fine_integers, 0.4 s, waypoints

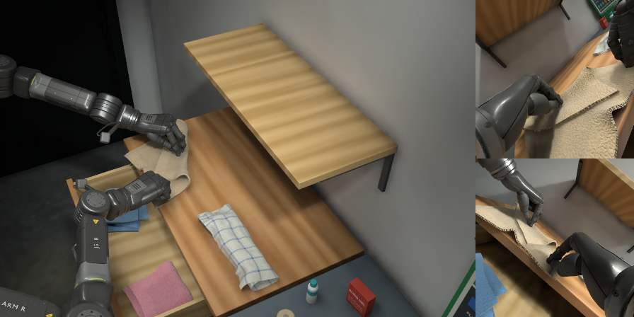R 582 1 795, 52 16 -84, 80 25 55, 0, tips 15 48 122, 24 46 124, 8 49 125, -10 43 56, -22 41 51. L 678 138 800, 43 -31 -85, -68 50 -53, 0, tips 14 -46 124, 24 -47 125, 7 -53 127, -10 -43 56, -22 -42 51. Base. Camera 348 -911 1771, 32 66 -68, 89 -45 -1
58207,125,79545,16168,21895,6503,0,1536,4764,12171,2383,4593,12426,765,4943,12538,-1013,4275,5631,-2167,4130,5131,67767,13840,80036,-12688,24887,-7122,0,1376,-4632,12439,2416,-4697,12456,719,-5329,12712,-1041,-4297,5571,-2187,-4163,5057,0,0,0

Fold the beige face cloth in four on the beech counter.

57267,-174,79368,16283,21806,6373,55,1707,6044,11511,1998,3688,12020,454,4056,12012,-1031,4294,5595,-2133,4067,5245,67193,13927,79895,-12914,24921,-7094,29,1568,-5771,12038,2172,-4117,12207,588,-4368,12227,-1064,-4326,5561,-2106,-4083,5118,-14,11,1
